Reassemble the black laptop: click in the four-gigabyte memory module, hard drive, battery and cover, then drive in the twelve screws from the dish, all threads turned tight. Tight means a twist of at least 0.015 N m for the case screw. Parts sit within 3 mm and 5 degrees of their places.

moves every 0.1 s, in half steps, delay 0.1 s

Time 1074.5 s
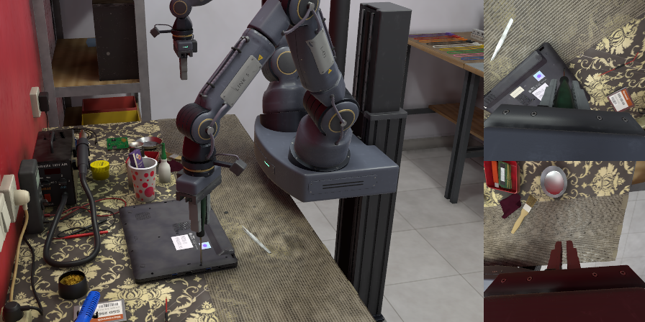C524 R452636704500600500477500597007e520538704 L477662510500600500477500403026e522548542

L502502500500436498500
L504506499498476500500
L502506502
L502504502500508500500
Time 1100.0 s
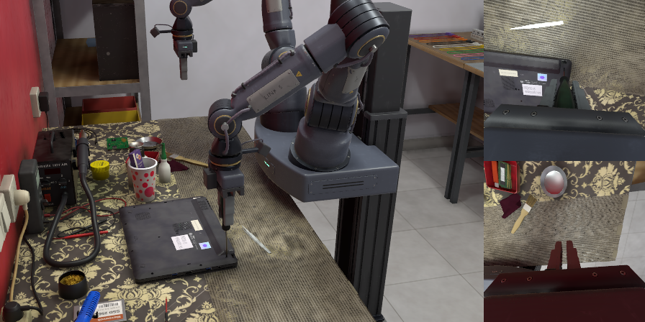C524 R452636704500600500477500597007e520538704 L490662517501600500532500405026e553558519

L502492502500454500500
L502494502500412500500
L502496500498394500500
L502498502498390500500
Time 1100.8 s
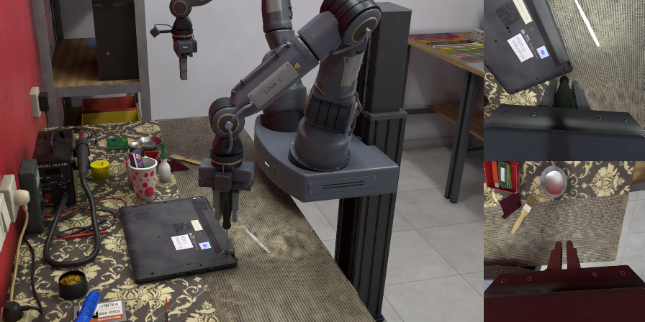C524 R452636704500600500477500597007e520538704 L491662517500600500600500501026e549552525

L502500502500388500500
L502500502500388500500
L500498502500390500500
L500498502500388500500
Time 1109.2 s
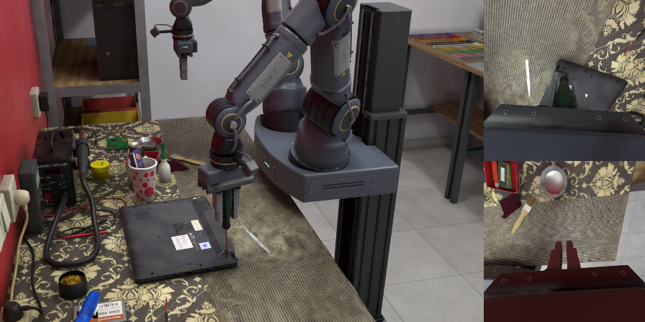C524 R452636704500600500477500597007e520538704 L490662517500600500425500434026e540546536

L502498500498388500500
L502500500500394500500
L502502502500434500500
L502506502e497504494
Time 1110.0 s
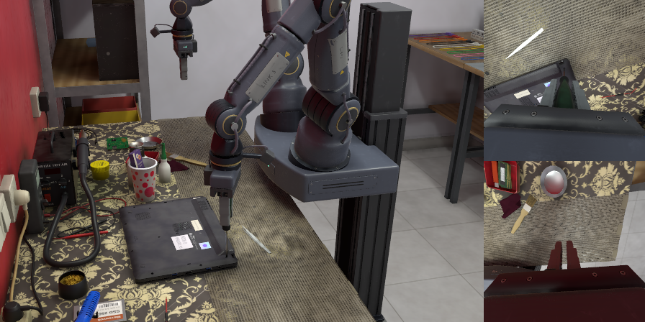C524 R452636704500600500477500597007e520538704 L490663518500600500480500402026e538545537

L502504500500608500500
L502504502500614500500
L502504502500612500500
L502504502500614500500
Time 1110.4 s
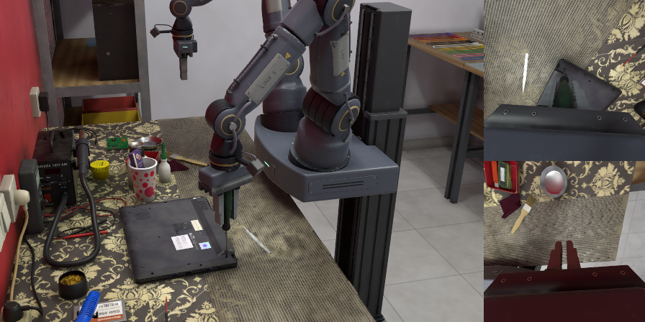C524 R452637704500600500477500597007e519538704 L490663518500600500411500454026e540546535

L502504500500612500500e511510482
L504504499502614500500
L504504499502614500500
L504504501500612500500
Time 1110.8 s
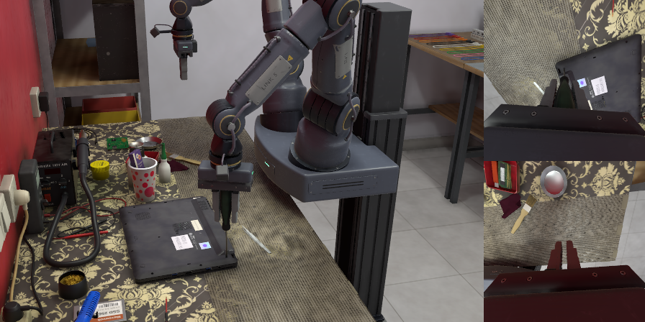C524 R452636704500600500477500597007e520538704 L490663518500600500406500533026e543548532

L504504501500616500500
L504504501500614500500
L504504499500616500500
L504504499500614500500e509512480
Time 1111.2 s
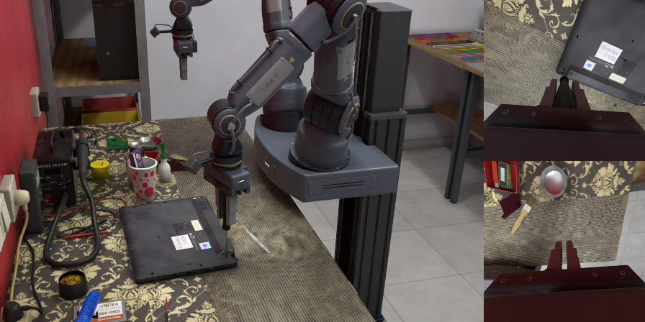C524 R452636704500600500477500597007e520538704 L490663518500600500452500588026e544548530

L504504499500614500500
L504504499500614500500
L502504500500616500500
L502504500498614500500
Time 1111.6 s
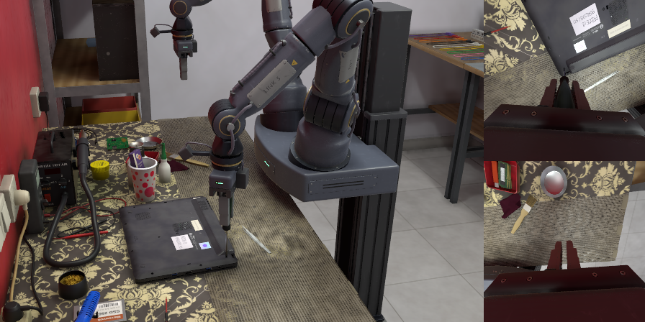C524 R452637704500600500477500597007e519538704 L490663518500600501543500590026e547551527

L502504500498612500500
L502504500500612500500e513516480
L502504500500614500500
L504504499500614500500
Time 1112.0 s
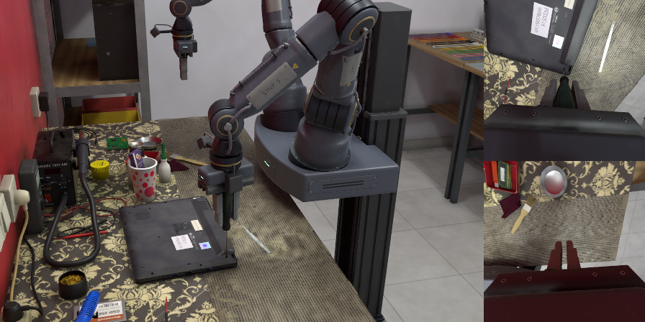C524 R452637704500600500477500597007e519538704 L490663518500600500592500540026e549552524

L504504499500616500500
L502504500500616500500
L502504500500612500500e514522477
L502504500500612500500
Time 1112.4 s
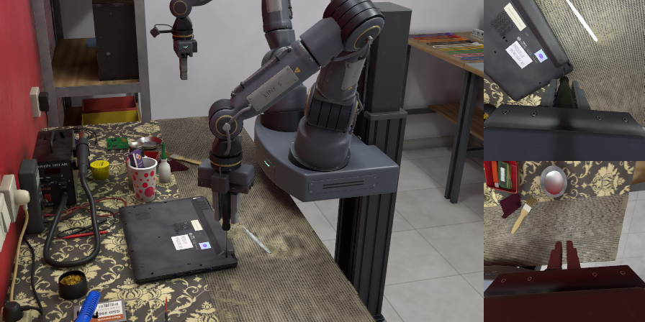C524 R452637704500600500477500597007e519538704 L490663518501600500586499449026e552556520

L502504500500612502500
L502504500500606502500
L502504500500566500500
L502504500500526500500
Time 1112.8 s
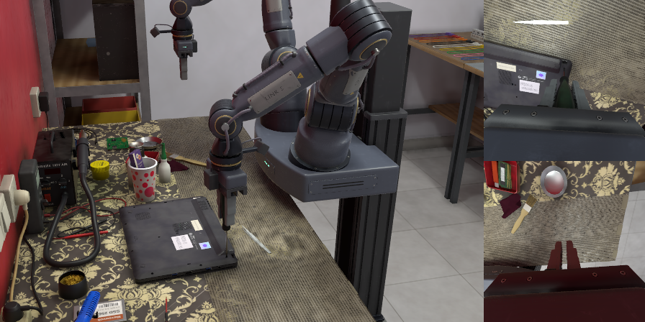C524 R452636704500600500477500597007e520538704 L490663518500600500534500406026e554559517

hold
hold
L502498500
L502494500500494500500
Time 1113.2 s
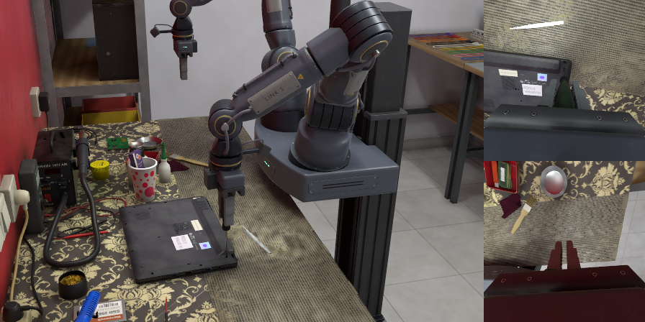C524 R452636704500600500477500597007e519538704 L490663517500600500532500405026e555559517

L502492500500456500500
L502494502500414500500
L502496502498394500500e488484516
L502498502500388500500
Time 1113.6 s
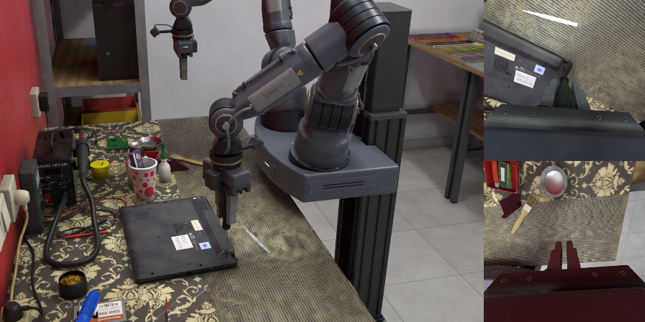C524 R452636704500600500477500597007e520538704 L490662517500600500569500427026e554557519

L502500502500390500500
L502498502500388500500
L502498502500386500500
L502498502500388500500
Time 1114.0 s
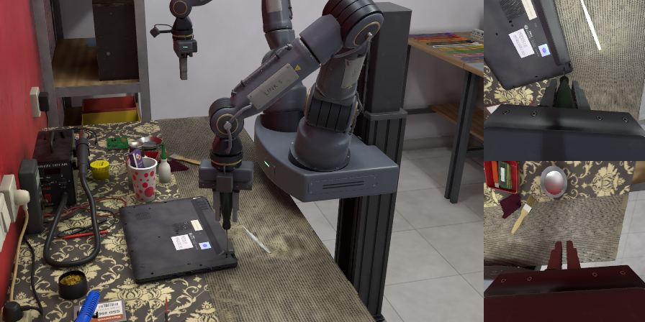C524 R452636704500600500477500597007e520538704 L490662517500600500599500511026e550553524

L502498502500388500500
L502498500500390500500e491492510
L502498502500390500500
L502498502500388500500
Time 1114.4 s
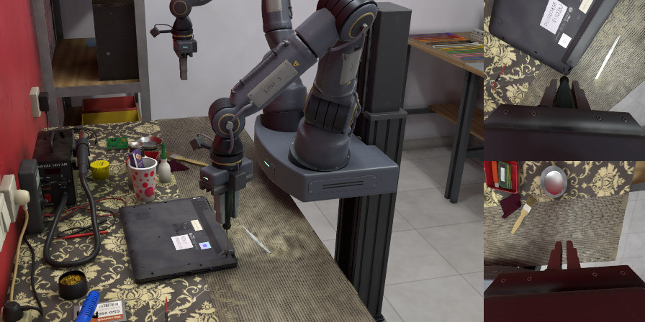C524 R452636704500600500477500597007e519538704 L491662518500600500558500581026e548551527

L500498502500388498500
L500498500500390498500
L502498500500388500500
L502498502498388500500e495496509
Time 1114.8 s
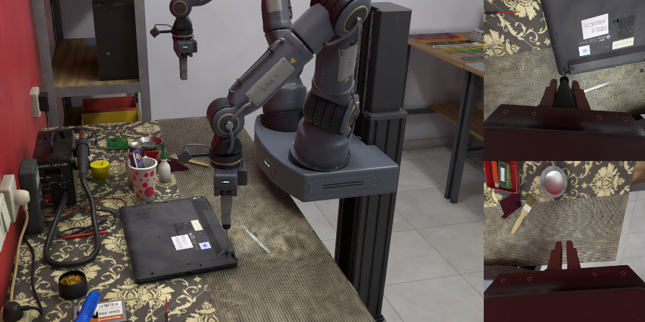C524 R452636704500600500477500597007e519538704 L490662518500600500478500598026e545549530

L502500502500390500500
L500500502500386500500
L500498500500388500500
L500498500498390500500
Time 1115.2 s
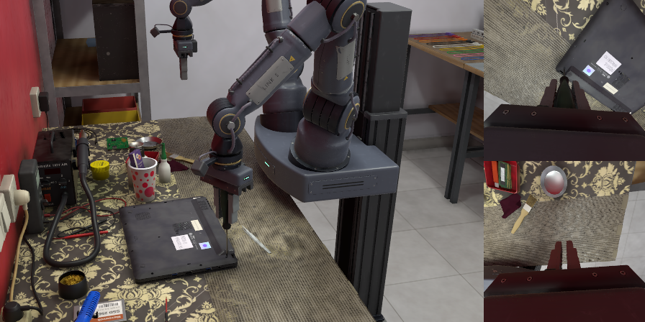C524 R452636704500600500477500597007e520538704 L490662518501600500413500550026e543548532

L502498500498388500500
L502498500500388500500
L502498500500390502500
L502498500500388500500
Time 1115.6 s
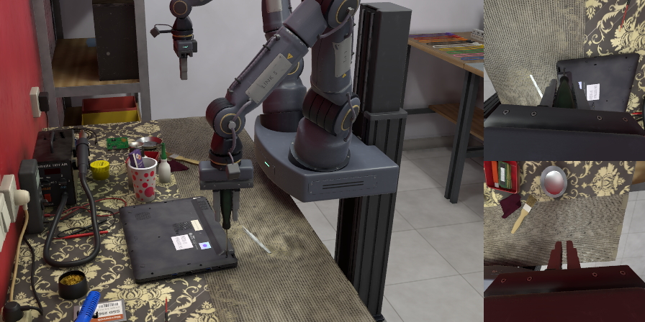C524 R452636704500600500477500597007e520538704 L490662517500600500405500470026e541546534

L502498502500388500500e493498505
L500500502500388500500
L502500500498390500500
L502498500498396500500
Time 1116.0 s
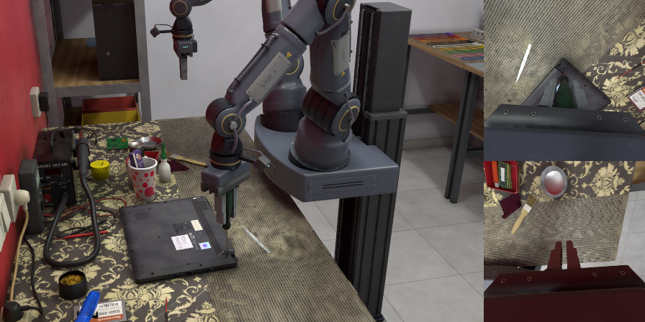C524 R452636704500600500477500597007e520538704 L490662517500600500459500409026e539545536

L502502502500436500500
L502506500
L502506500500496500500
L502504500500508500500
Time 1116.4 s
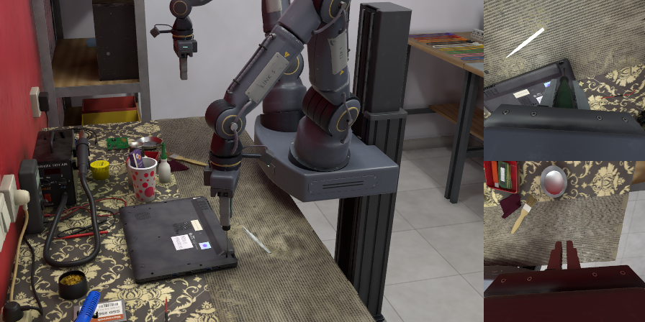C524 R452636704500600500477500597007e520538704 L490663517500600500487500401026e538545537

L502504500500546500500
L502504500500588500500
L502504502500608500500
L502504502500614502500e513510484
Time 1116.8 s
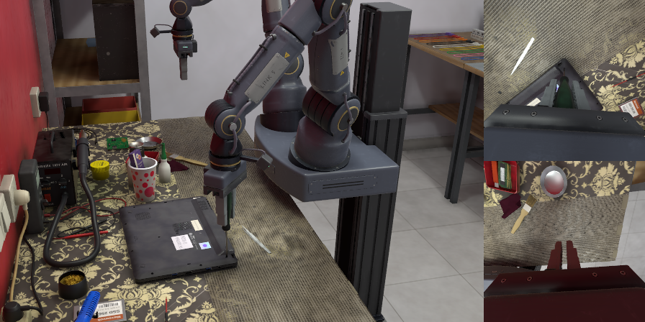C524 R452637704500600500477500597007e519538704 L490663518501600500438500422026e539546535

L502504502500612502500
L502504502500614500500
L502506502500616500500
L502506500502614500500
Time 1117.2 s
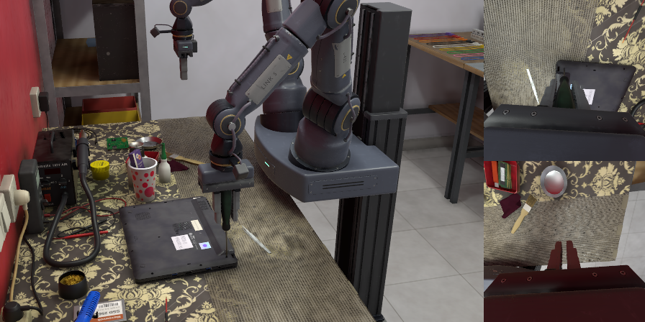C524 R452636704500600500477500597007e520538704 L490663518500600500400500494026e542547533

L504506499502612500500
L504506501500614500500e511510482
L504504501500614500500
L504504499500614500500
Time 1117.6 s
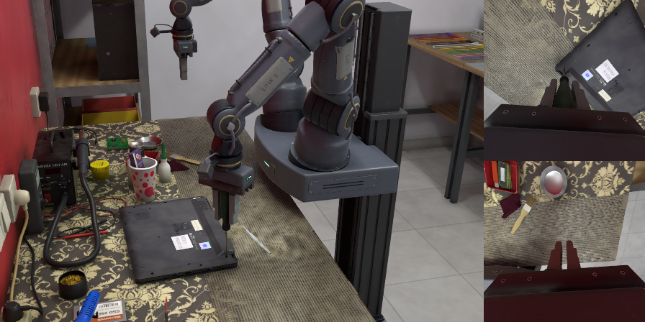C524 R452636704500600500477500597007e519538704 L490663518500600500427500569026e544549530

L504504499500616500500
L504504499500614500500
L504504499500612500500
L504506499500614500500e511514480
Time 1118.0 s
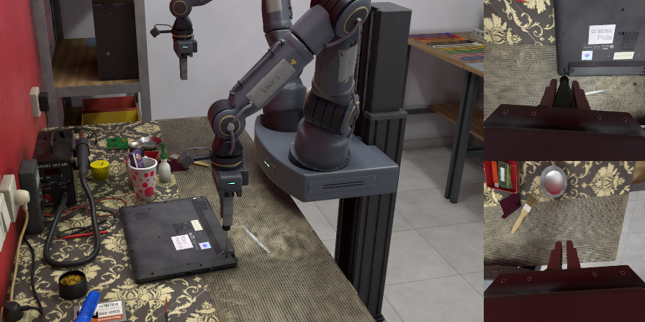C524 R452636704500600500477500597007e519538704 L490663518500600501502499600026e546550528

L502506500498614500500
L504504499498616500500
L504504499500614500500
L502504500500614500500
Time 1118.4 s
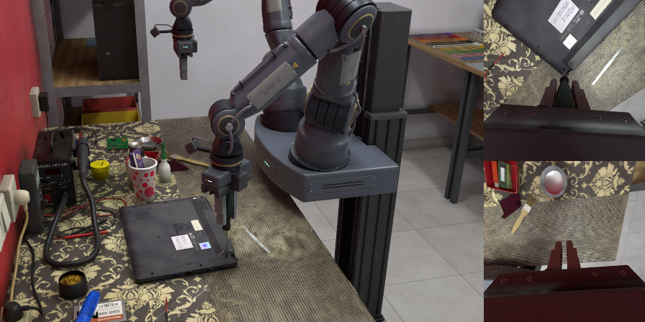C524 R452636704500600500477500597007e519538704 L490663518500600500568500573026e548552525

L502504500500614500500e513518478
L502504500500614500500
L502504500500614500500
L502506500500612500500
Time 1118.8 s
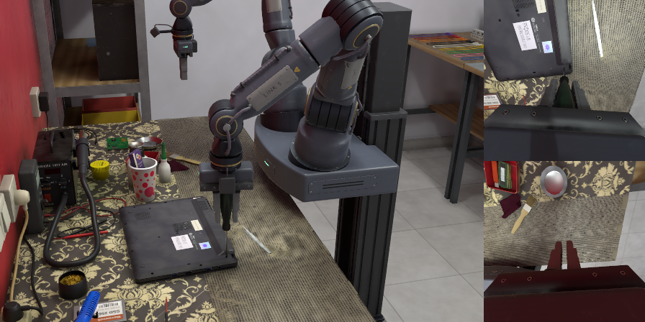C524 R452636704500600500477500597007e519538704 L490663518501600500599499488026e551555521

L502506500500612502500
L504504499500614502500e517524479
L502504500500616502500
L502504500500608500500
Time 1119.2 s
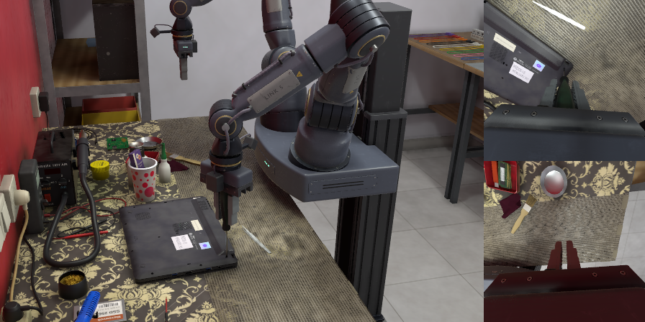C524 R452637704500600500477500597007e520538704 L490663517500600500558500419026e554559517

L502504500500568500500
L502504500500526500500
hold
hold
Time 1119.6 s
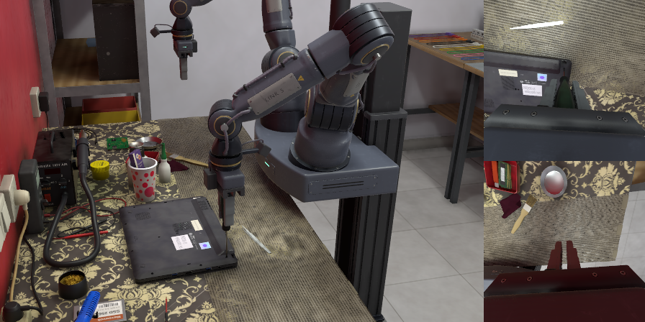C524 R452636704500600500477500597007e520538704 L490663517500600500532500405026e555561516

L502498500
L502494500500494500500
L502492502500454500500
L502494502500412500500
L502496502498392500500e490482516
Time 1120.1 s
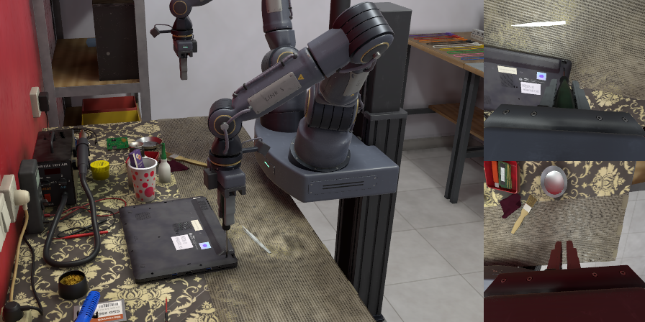C524 R452636703500600500477500597007e520538704 L490662517500600500544500410026e555559517

L502498500498390500500
L502500500500388500500
L502498502500390500500
L502498502500390500500
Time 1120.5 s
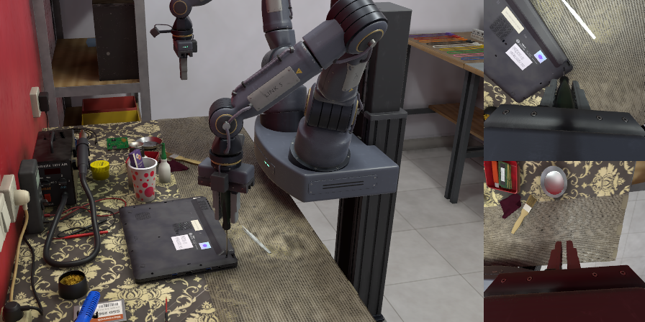C524 R452636704500600500477500597007e519538704 L490662517500600500598500481026e551555522

L502498502500390500500
L502498502500388500500
L502498502500390500500e492490511
L502498502498390500500
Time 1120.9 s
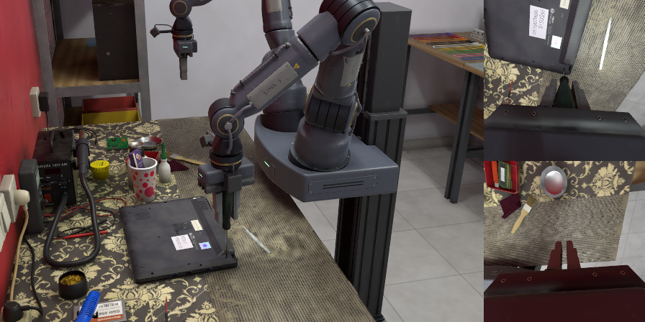C524 R452636704500600500477500597007e519538704 L490662518500600500580500560026e549552525

L502498502500388500500
L502498502500388500500
L500498500500390500500
L502498500500388500500
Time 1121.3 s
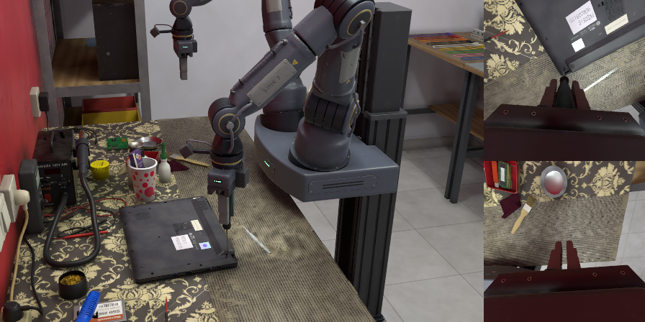C524 R452636704500600500477500597007e519538704 L491662518500600500510500600026e546549528

L502498500500390500500e493496507
L502500502500390500500
L500500502500388500500
L500498502500390500500
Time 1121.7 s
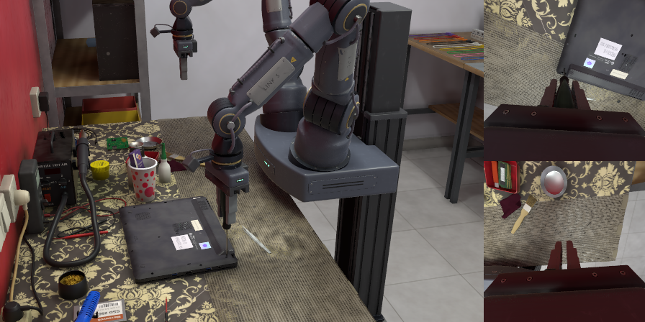C524 R452636704500600500477500597007e520538704 L491662518500600500433500574026e544548530

L500498500500386500500
L502498500500388500500
L502498500500388500500
L502498500500390500500e495498507
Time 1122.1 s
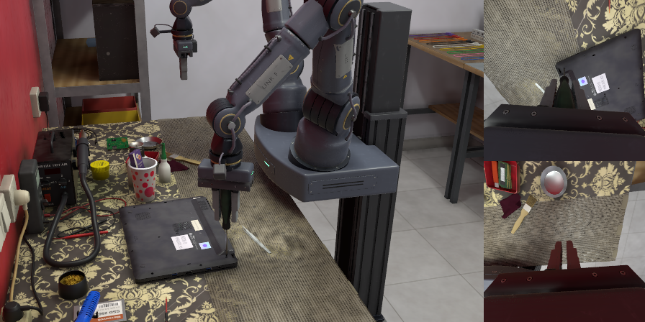C524 R452636704500600500477500597007e520538704 L490662518500600500400500501026e542547533

L502498500498388500500
L502498500498388500500
L500498502500390500500
L502500502500388500500
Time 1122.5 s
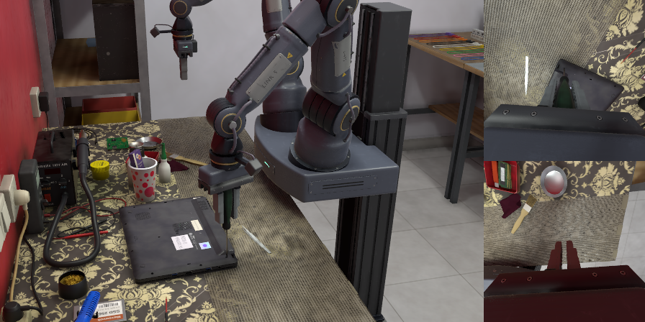C524 R452636704500600500477500597007e520538704 L490662517500600500425500434026e541546535

L502500500500396500500
L502502500500434500500
L502506500500476500500
L502510502
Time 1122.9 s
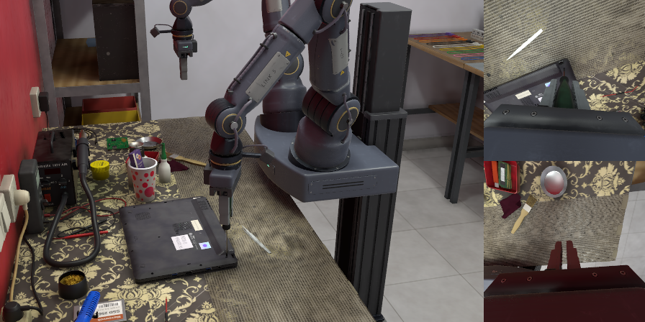C524 R452636704500600500477500597007e520538704 L490662517500600500486500401026e538546537

L500510502500508500500
L502510502500548500500e502508486
L502510500500590502500e509510480
L502510500502608502500e509510482
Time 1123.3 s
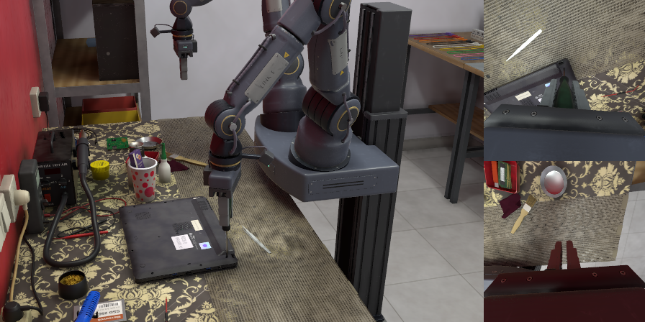C524 R452637704500600500477500597007e519538704 L490663518500600500464500407026e540546535

L502510502500612500500e506510485
L502510502500612500500e506510485
L504510501500612500500e507510483
L504510499502612500500e507510483
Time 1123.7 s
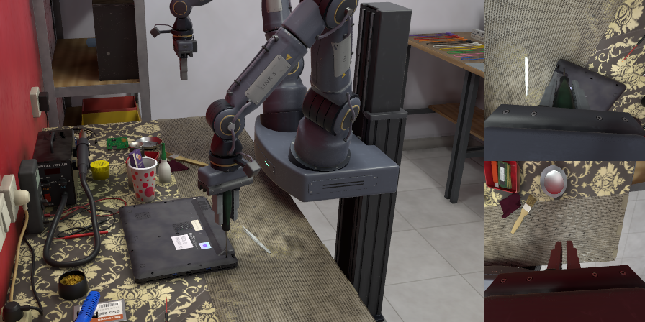C524 R452637704500600500477500597007e519538704 L490663518500600500407500462026e542547532

L504510499502614500500
L504510499500612500500
L504510501500614500500
L504510499500616500500
